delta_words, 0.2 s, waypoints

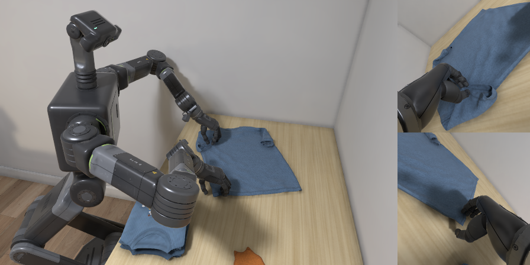R 50 769 815, 7 100 2, 99 -7 14, 45, tips 15 17 124, 21 77 125, 4 77 125, -12 78 122, -28 80 109. L 48 770 1132, 4 100 -1, -99 4 15, 8, tips 16 -36 125, 21 -57 126, 4 -61 125, -13 -57 122, -28 -60 109. Base. Camera 791, 0 54 84, 100 1 0

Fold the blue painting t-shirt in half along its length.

R right 0 tipaway 0 close 1t500501500i500499500m500499500r500499500l500500500 L left 4 away 2 tipleft 1 close 8t499495500i500506500m500505500r500506500l500506500 B500500500
